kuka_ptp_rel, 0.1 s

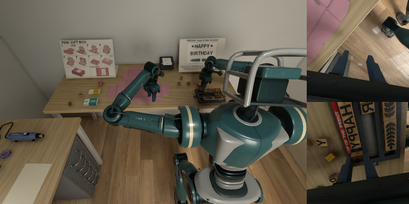R joints 100 11 -101 74 -78 84 -30, 517 -18 63, 0 1 -100, -100 -1 0, 25. L joints 91 82 -70 121 -79 108 -19, 340 361 142, 0 1 -100, -86 -50 0, 42. Torso joints 271. Base. Camera -326 363 801, 69 -1 -72, -3 -100 -1

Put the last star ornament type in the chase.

R: PTP_REL {A1 -0.57, A2 -0.09, A3 -0.25, A4 -0.19, A5 -0.34, A6 -0.42, A7 -0.35}
R: GRIP(19.1)
